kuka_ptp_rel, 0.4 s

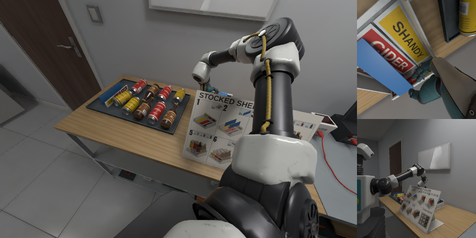R joints -38 128 71 -90 53 146, 420 -653 94, -39 -84 -37, 62 6 -78, 24, tips 15 27 124, 24 67 125, 6 66 125, -10 40 66, -21 39 60. Torso joints 278. Base. Head -40 43. Camera 99 -59 516, 50 -47 -73, -64 -77 6

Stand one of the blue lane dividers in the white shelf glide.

PTP_REL {A1 -0.33, A2 -0.28, A3 -0.06, A4 -0.38, A5 -0.26, A6 0.14}
